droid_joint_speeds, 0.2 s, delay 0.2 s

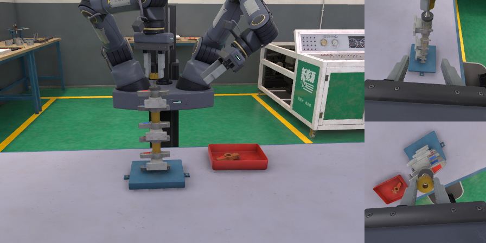R joints -7 55 43 54 -50 95 -116, 571 -27 357, 0 0 -100, -38 -93 0, 31. L joints 4 38 -3 72 33 75 74, 566 134 343, 1 -77 -64, -100 -2 0, 62. Torso joints 498. Base. Camera 1557 -2 548, -94 6 -33, 6 100 0

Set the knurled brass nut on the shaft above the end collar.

[0.06, 0.00, -0.01, 0.12, 0.00, -0.10, 0.02, 1.00, 0.00, 0.00, 0.00, 0.00, 0.00, 0.00, 0.00, 0.43, 0.000, 0.000, 0.000, 0.00]
